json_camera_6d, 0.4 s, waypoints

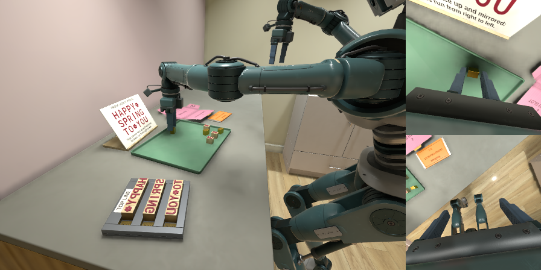R 333 -334 859, -3 90 43, 64 -31 70, 110. L -123 -38 765, -3 90 43, 15 -42 89, 33. Base. Camera 338, 3 -90 -43
{"right": {"position": [0.333, -0.334, 0.859], "rotation": [-0.767, -0.299, 0.568, 0.641, -0.315, 0.700], "gripper": 0.110}, "left": {"position": [-0.123, -0.038, 0.765], "rotation": [-0.988, -0.092, 0.121, 0.149, -0.425, 0.893], "gripper": 0.033}, "base": [0.000, 0.000, 0.000]}

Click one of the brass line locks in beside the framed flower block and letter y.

{"right": {"position": [0.333, -0.334, 0.859], "rotation": [-0.767, -0.299, 0.568, 0.641, -0.315, 0.699], "gripper": 0.110}, "left": {"position": [-0.124, -0.031, 0.769], "rotation": [-0.988, -0.093, 0.123, 0.152, -0.426, 0.892], "gripper": 0.033}, "base": [0.000, 0.000, 0.000]}
